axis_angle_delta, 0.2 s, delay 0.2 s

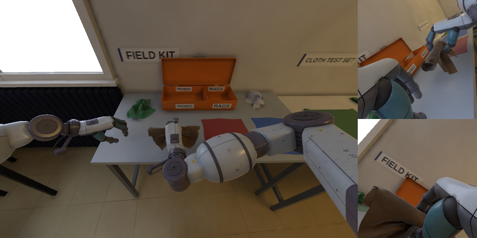R 605 29 955, 73 1 -68, 68 1 73, 13, tips 22 42 151, 30 75 154, 6 76 153. L 574 285 949, 20 -28 -94, -57 75 -35, 30, tips 22 -33 153, 30 -84 154, 6 -84 155. Base. Head 0 45. Camera 197 0 1445, 71 0 -71, 0 -100 0

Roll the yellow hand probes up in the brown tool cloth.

right position: -0.4 0.0 1.6; rotation: -0.02 -1.00 0.00 13.0; gripper: 0.1; thumb: 0.1 0.6 -0.2; index: 0.0 -0.4 -0.1; middle: 0.0 -0.1 0.0
left position: 0.4 0.1 0.4; rotation: -0.79 -0.52 -0.33 2.7; gripper: 3.0; thumb: 0.0 0.0 0.0; index: 0.0 0.0 0.0
base: 0.0 0.0 0.0
